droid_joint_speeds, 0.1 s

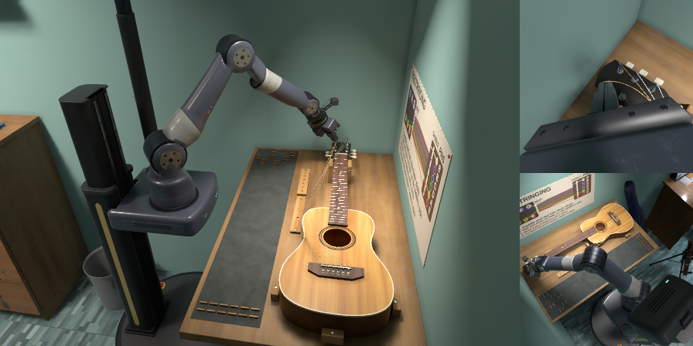R joints -38 50 75 7 17 -21, 567 411 95, 46 41 -79, 76 -63 11, 1. Torso joints 527. Base. Camera 569 -975 816, -18 82 -54, 98 19 -4

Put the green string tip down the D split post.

[0.00, 0.03, 0.01, 0.02, -0.04, -0.02, 1.00, -0.001, 0.000, 0.000, 0.00]
